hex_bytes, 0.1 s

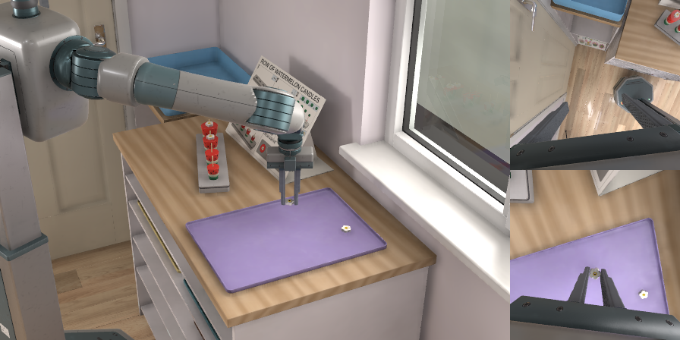R 86 1173 1847, 0 100 1, 100 0 -2, 26. L -745 803 2423, 0 100 0, 73 0 -69, 128. Base. Camera 1238, -1 50 86, 100 1 0

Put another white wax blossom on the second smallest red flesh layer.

8C772C7BE7FE7FE874D9B800800800800800800000800800800
